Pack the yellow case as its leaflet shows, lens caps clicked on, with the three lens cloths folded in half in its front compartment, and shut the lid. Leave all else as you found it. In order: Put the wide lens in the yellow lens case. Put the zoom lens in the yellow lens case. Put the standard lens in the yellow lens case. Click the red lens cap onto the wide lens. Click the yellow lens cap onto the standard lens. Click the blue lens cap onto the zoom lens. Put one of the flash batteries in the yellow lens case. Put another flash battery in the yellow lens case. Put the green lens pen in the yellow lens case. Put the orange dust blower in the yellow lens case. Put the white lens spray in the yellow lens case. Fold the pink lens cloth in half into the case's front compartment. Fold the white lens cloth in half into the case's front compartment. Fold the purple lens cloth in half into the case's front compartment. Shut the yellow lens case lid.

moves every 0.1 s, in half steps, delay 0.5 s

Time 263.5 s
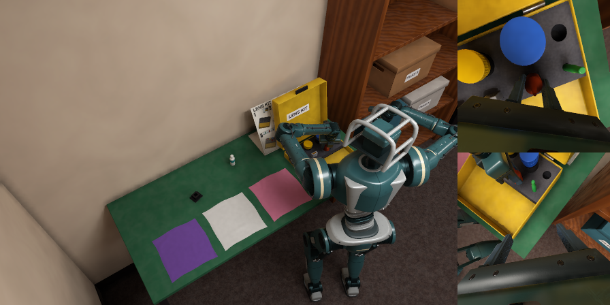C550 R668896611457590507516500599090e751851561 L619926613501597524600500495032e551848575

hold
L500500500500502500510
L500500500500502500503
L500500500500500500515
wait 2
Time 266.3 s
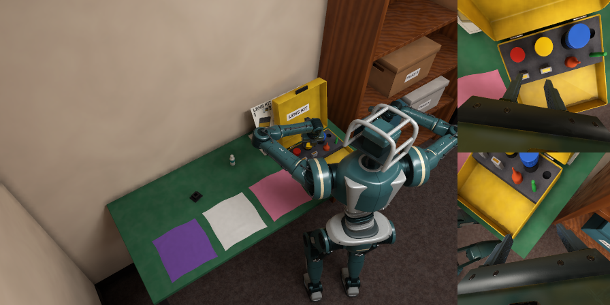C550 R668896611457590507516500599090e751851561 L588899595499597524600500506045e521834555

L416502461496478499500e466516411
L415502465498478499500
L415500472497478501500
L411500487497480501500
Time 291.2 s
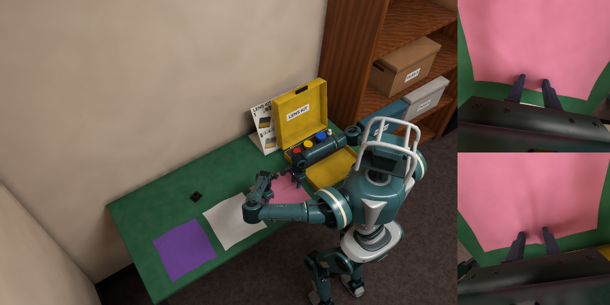C550 R569937557500600499451500587035e639866581 L525937534500600500549500413035e507852467

hold
R500504500500500500495 L501504498500500500494
hold
hold
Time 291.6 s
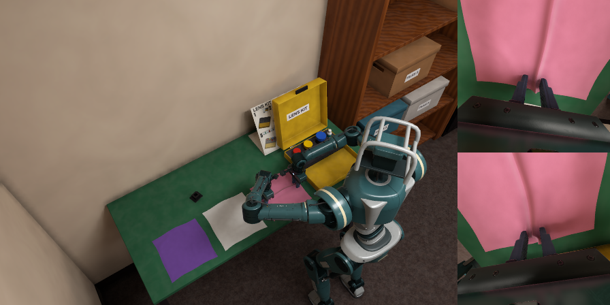C550 R569937557500600500451501587025e639866580 L525937534500600500549500413025e507852467

R499504502500500500494 L501504498498498499495
hold
L501504498
R502504501500500500497 L501504498498500499497
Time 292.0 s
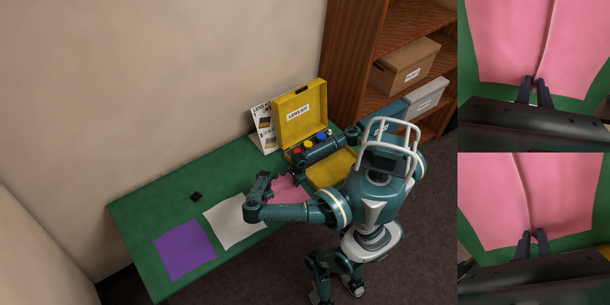C550 R569937557500600500451500587015e639866580 L525937534499600500549501413014e507852467

hold
hold
hold
hold
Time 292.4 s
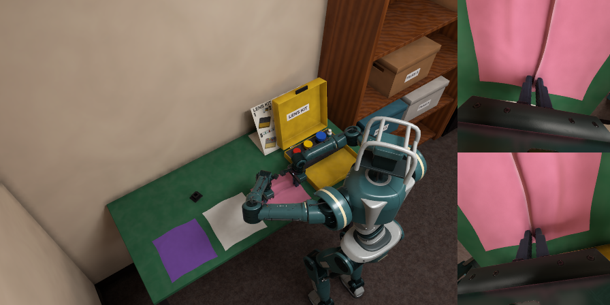C550 R569937557500600500451500587009e639866580 L525937534499600500550500413010e507852467

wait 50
R500502500 L500502500
R500498500 L500498500
R500490500 L500490500
R502482501500500500495 L500482500500500500495
R500474500 L500474500
R500468500 L500468500e499480497
R500460500 L500462500
R500454500 L500456500
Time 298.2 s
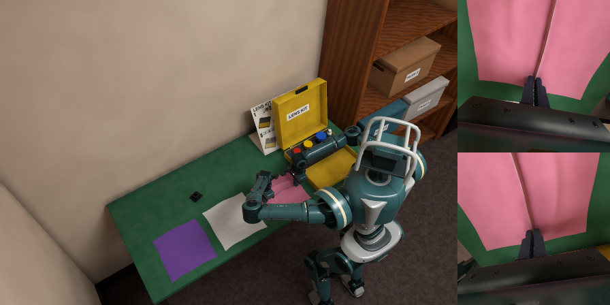C550 R569937557500600500451500587004e639866581 L525937534500600499550500413003e507852467

R500450500e500472506 L500450500
R500448500e498470506 L500448500
R500448500e500470506 L500448500
R500448500e501474504 L500448500
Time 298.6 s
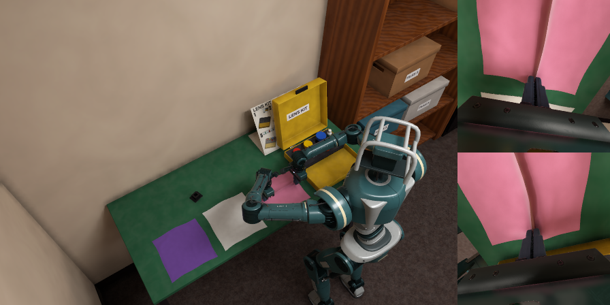C550 R569932557500600500451500587002e639863582 L525931534499600500550500413002e507849466

R500448500e503470505 L500448500
R501450498 L500448500
R500448500 L500450500
R500448500 L500450500
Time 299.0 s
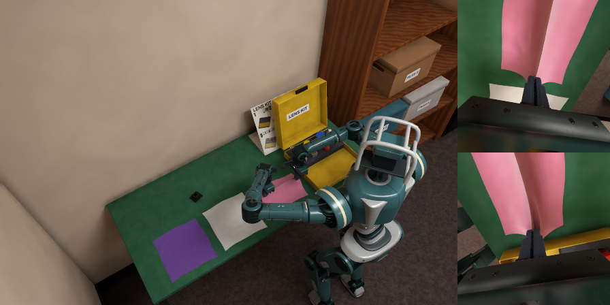C550 R569921557500600500451500587002e639857583 L525921534499600500550500413002e507845464

R500452500 L500452500
R500460500 L500458500
R500472500 L500470500
R500484500 L500486500
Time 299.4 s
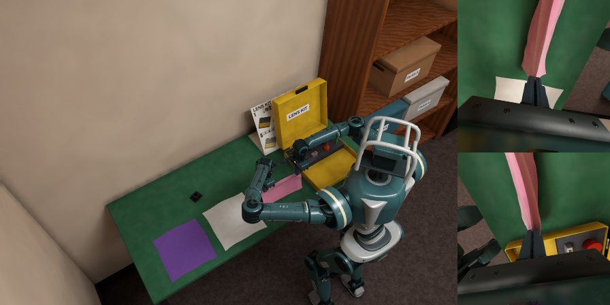C550 R569910557500600500451500587002e639851584 L525909534499600499550500413002e507842462

hold
L499498502
hold
L500500500
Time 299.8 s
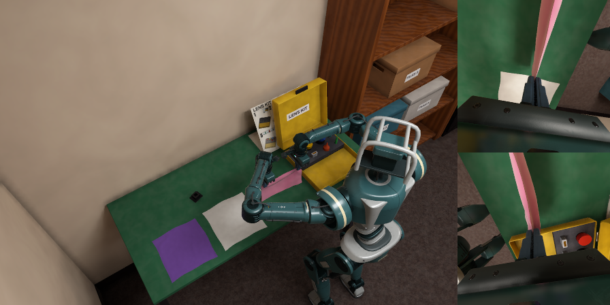C550 R569900557500600500451500587002e639846584 L525900534499600499550500413002e507839461

hold
hold
hold
hold
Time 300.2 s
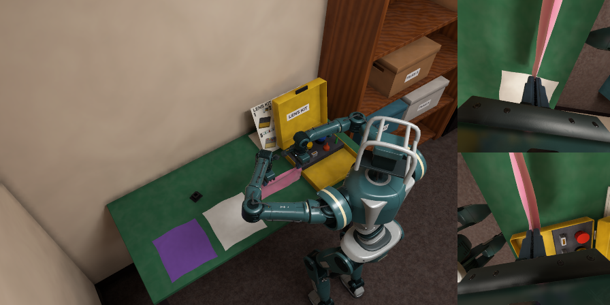C550 R569897557500600500451500587002e639845584 L525897534499600499550500413002e507839461

hold
hold
hold
hold
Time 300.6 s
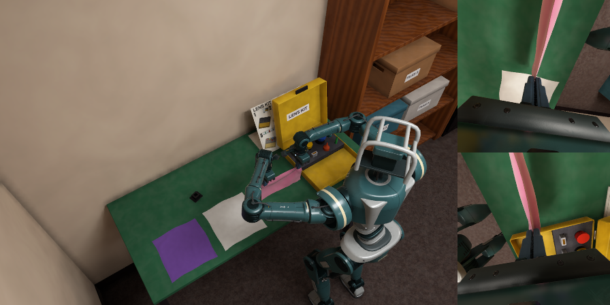C550 R569897557500600500451500587002e639845584 L525897534499600499550500413002e507839461

hold
hold
R501498503 L502498501
R505496504 L505496504
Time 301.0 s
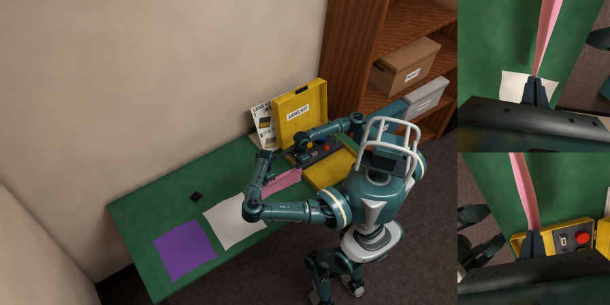C550 R569897557500600500451500587002e639845584 L525897534499600499550500413002e507839461

R512492508 L514492509
R521488513 L520488515
R531484521 L530484523
R541482528 L539482528
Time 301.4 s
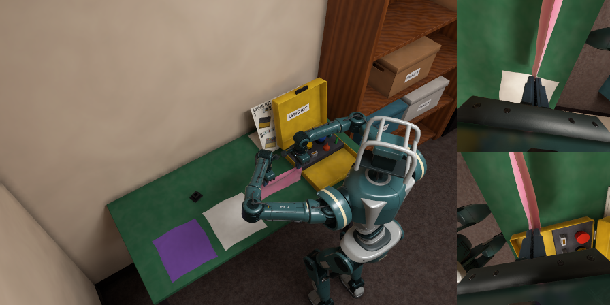C550 R569897557500600500451500587002e639845584 L525897534499600499550500413002e507839461

R550484533 L550484533e506482546
R555488537e558490528 L555488537500498500500e510478554
R558492540 L558492540e511488561
R559496543 L560496541e515494564
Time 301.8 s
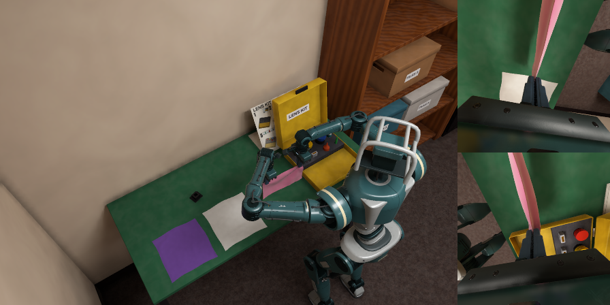C550 R571895559500600500451500587002e642844586 L527895536499600499550500413002e507838463

R559500543498498499500 L560500541e517494563
R562502542 L562500542e523490564
R562500542 L561500544
R561500544 L561500544
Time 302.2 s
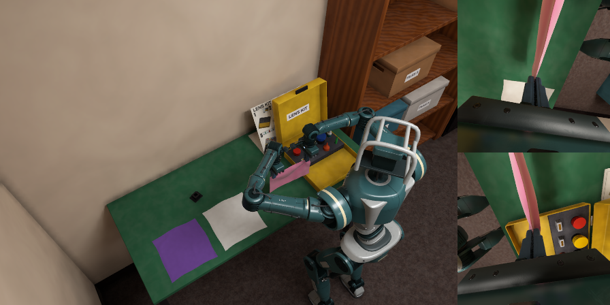C550 R582892566500600500451500587002e653843592 L538892543499600499550500414002e509834474

R561500544 L562502542500498500500
R561502544 L562502542
R562502542 L561500544
R560500541 L559500543
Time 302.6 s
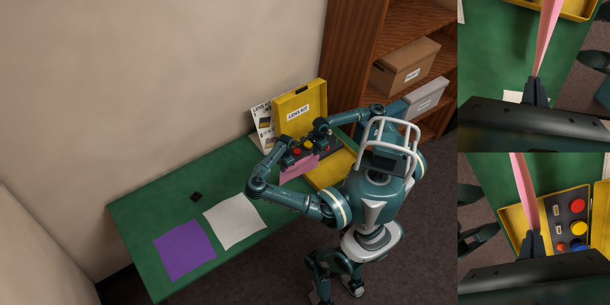C550 R595892575500600499450501587002e667843596 L551892552500600499551499414002e513833487

R559500543501498498500e565496494 L560502541e543494554
R561502544e564494492 L562502542502500501500
R560502541 L559502543
R556506540 L556504540
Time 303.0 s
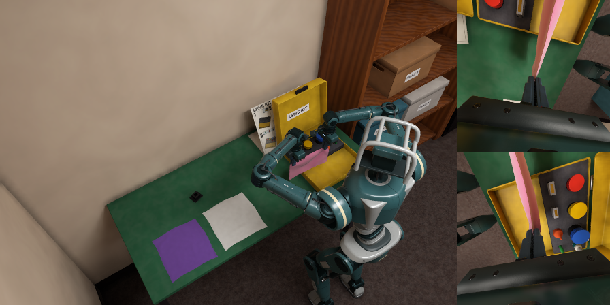C550 R609892585500600499450501586002e683844598 L565892561500600499551499414002e520832502

R549510537 L549510537
R542516533 L542516533
R531522527502500501500 L531522527
R522526522 L522526522
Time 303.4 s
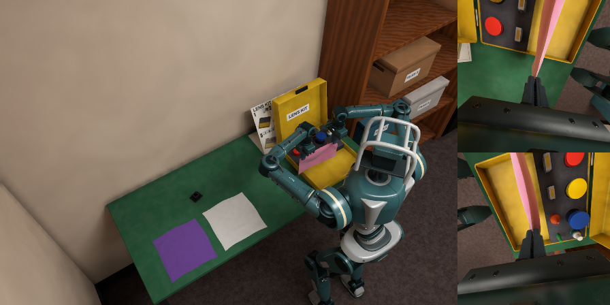C550 R622892594500600499449501586002e697844596 L579892570499600499552499414002e529831514

R514530515 L514530515
R508532509 L508532509
R503532505 L503532505
R499528502 L501528503
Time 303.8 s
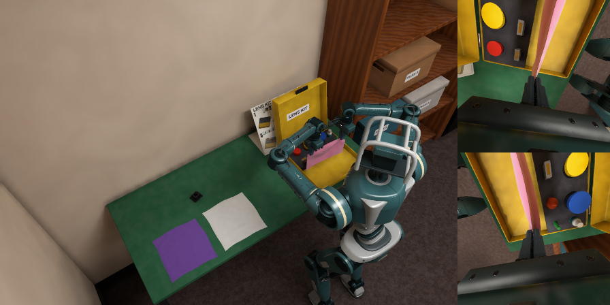C550 R633894602500600499449501586002e707845594 L590894578499600499551499414002e539833523

R499524502 L499524502
R500518500 L497518501e500504500
R500510500 L498512499e500500500
R500504500 L500504500e500500500
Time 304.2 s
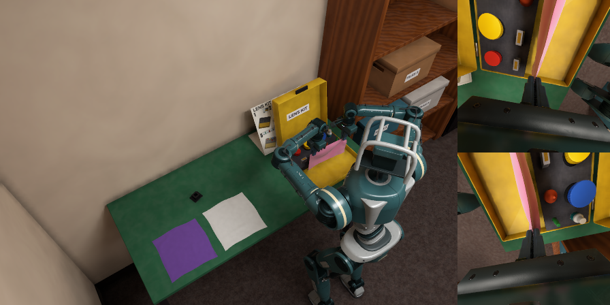C550 R636901605500600500449500586002e710848593 L593901581499600499552499414002e543837526

R500502500 Le500500500
hold
hold
hold
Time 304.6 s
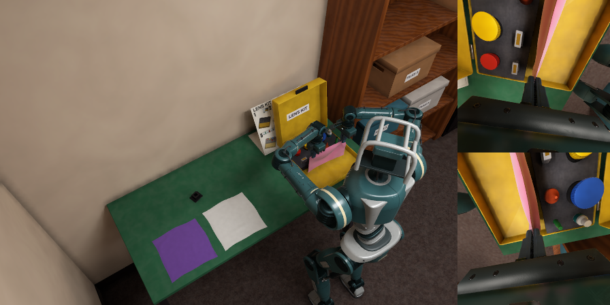C550 R636906606500600500449500586002e710850592 L593906582500600499552500414002e543840527

hold
hold
R499500502
R499500504 L497500503
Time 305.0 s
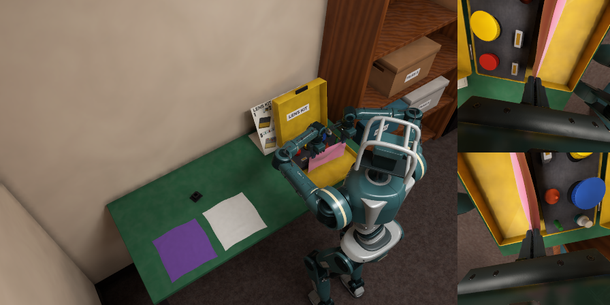C550 R636907606500600500449500586002e710850592 L593906582500600499552500414002e543840527

R495500509 L495500509500498500500
R491500514 L494500513
R488498517500498500500 L491500516
R487498519 L491502516
R488500517 L494504513
R491504514 L496506507502500501500
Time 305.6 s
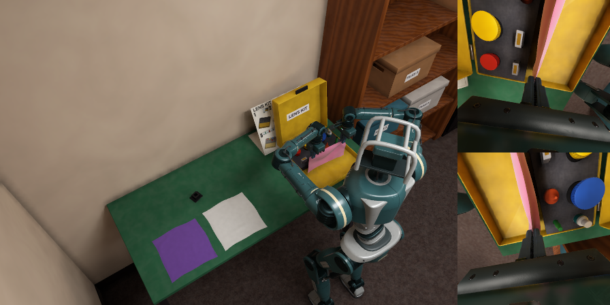C550 R636907606500600500449500586002e710850593 L593906582500600499552500414002e543840527

R495508509 L499510502
R499510502 L504512495502500501500
R504510493501500503500 L508510488504500501500
R509510486503500503500 L510508482504500501500
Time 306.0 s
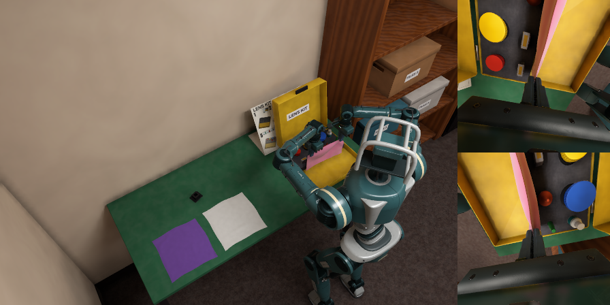C550 R634907610500600500448501586002e707850594 L591907586500600499552499415002e544841527

R510508482505500504500 L511508480503500503500
R511510478e519498494 L511510478505500504500
R513512479504500501500e519496494 L513512479505500504500
R513512479505500504500 L513512479505500504500e497492497
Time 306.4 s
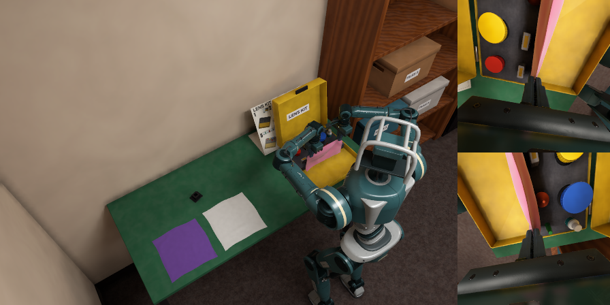C550 R633908611500600500448500586002e706851594 L591909585499600501552501415002e545842528

R514514477507500504500 L513514479507500504500
R514516477507500504500 L513516479507500504500
R514518477507500504500 L513518479507500504500
R514520477507500504500 L511520478507500504500
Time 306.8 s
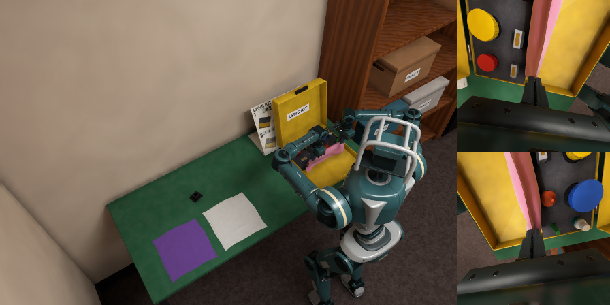C550 R635911607498600503448497586002e710851593 L594911581497600504552505415002e543842527

R514520477507500504500 L513520479507500504500
R513518479507500504500 L513520479505500504500
R513520479507498504500 L513520479507500504500
R513522479507500504500 L513520481507500504500
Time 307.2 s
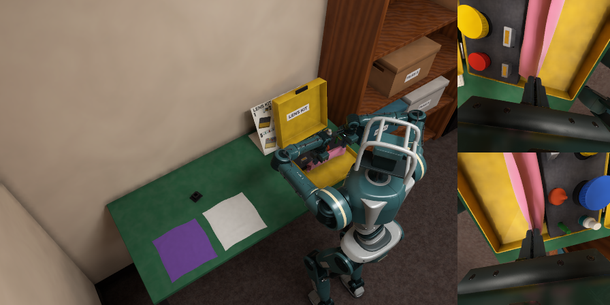C550 R638914602495600508449490585002e715852590 L597914576494599509552511415002e542841526

R513522479507500504500 L511522480507500504500
R513522481507500504500 L511522480507500504500
R513522479507500504500 L513520481507500504500
R513522479509500505500 L512520483507500504500
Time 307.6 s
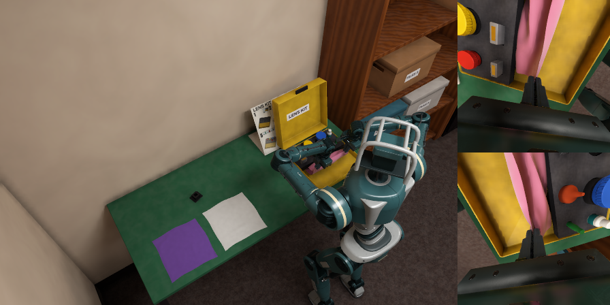C550 R641918598491599513449484584002e720854588 L600918572491599514552517416002e543842526

R511522480507500504500 L510520482507500504500
R509520484506500502500 L509520484507500504500
R509520484506500502500 L509520484505502504500
R509520484505500504500 L509518484506502502500
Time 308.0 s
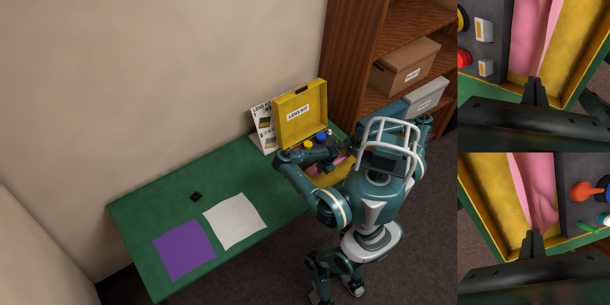C550 R644923593488598519449478583002e724855585 L602923567488597520551523417002e544843527

R509520484505500504500 L509518484506500502500
R511520487505500504500 L509518486505500504500
R509516486505500504500 L506516487503500503500e515506507
R506512487504500501500 L505512491503500503500e511502506
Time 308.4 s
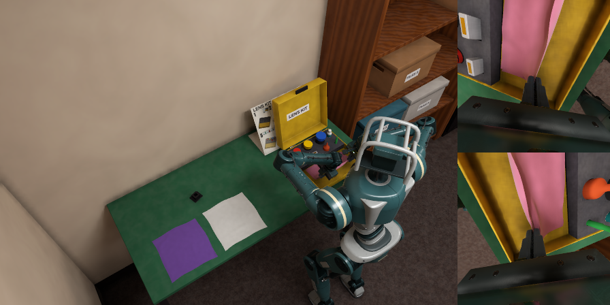C550 R646927589486596524450472582002e727857583 L605927564485596524550529418002e546845529

R504508493 L504508493e505500504
R503506497502500501500e500498500
hold
L500500500
